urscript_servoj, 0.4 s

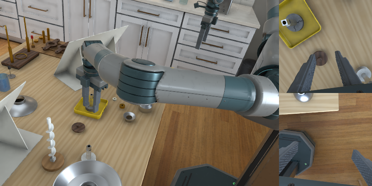R joints -19 126 19 131 115 -66 48, 419 -369 259, 0 0 -100, 0 -100 0, 128. L joints 103 43 -115 87 -80 74 -59, 673 325 125, 1 0 -100, -99 16 -1, 46. Torso joints 652. Base. Camera 217 970 791, 29 -75 -59, -88 -45 14
servoj([-0.3250, 2.1988, 0.3261, 2.2898, 2.0023, -1.1464, 0.8323]) # right
rq_move(0) # right
servoj([1.7947, 0.7555, -2.0028, 1.5189, -1.3966, 1.2975, -1.0268]) # left
rq_move(163) # left
set_torso([0.652])
set_base([0.000, 0.000, 0.0000])

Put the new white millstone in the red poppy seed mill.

servoj([-0.3266, 2.1998, 0.3261, 2.2898, 2.0010, -1.1454, 0.8333]) # right
servoj([1.8348, 1.0009, -2.0217, 1.6727, -1.4499, 1.3332, -1.1973]) # left
set_base([0.000, 0.000, 0.0006])
